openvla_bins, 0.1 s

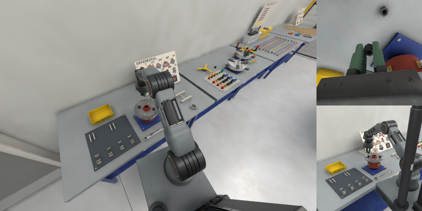R -119 -95 862, 0 62 78, 94 26 -20, 16. Base. Camera 1564, 0 -63 -77

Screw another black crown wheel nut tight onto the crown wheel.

135 131 106 129 119 118 1 128 128 128
